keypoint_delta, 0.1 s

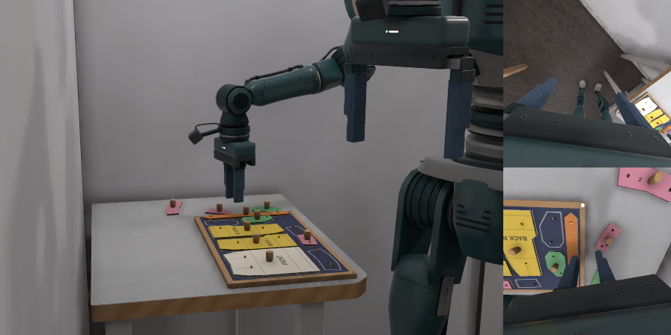R -36 371 1441, 0 100 1, -46 -1 89, 30. L 154 117 688, 0 100 0, -67 0 74, 110. Base. Camera 423, 0 21 98, 100 0 0

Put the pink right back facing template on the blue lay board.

R474504527 L500500500 B500500500
